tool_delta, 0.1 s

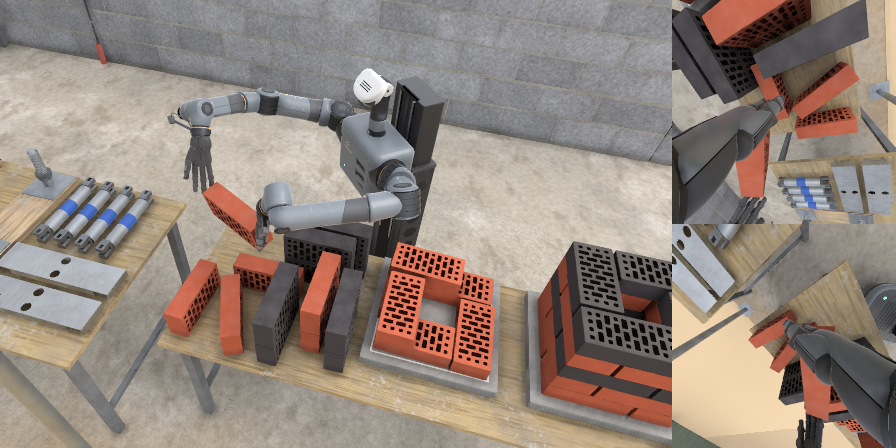R -413 995 1150, 1 16 -99, 2 99 16, 28, tips 58 103 74, 33 142 97, 6 153 101, -22 149 91. L -246 1036 953, -90 42 8, -42 -85 -31, 28, tips 58 -103 74, 33 -142 96, 6 -153 102, -22 -148 92. Base. Camera 1455, 3 72 69, 100 -5 0

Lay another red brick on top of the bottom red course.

R485489494508497505501t500500500i500500500m500500500r504467528 L469487496498510471499t500500499i499501501m500500500r504532526 B500500500
